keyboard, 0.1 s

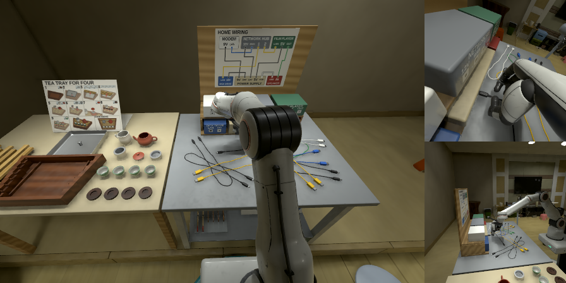R 184 601 733, 2 96 30, 100 -1 -5, 3, tips 23 49 153, 26 84 156, 10 63 93, -14 59 83, -31 59 75. Base. Head -2 42. Camera 651, 0 67 74, 100 0 0

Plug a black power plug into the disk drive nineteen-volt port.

> r2 s5 q3 z3 middle 0 1 2 ring 0 0 3 little 0 -1 1
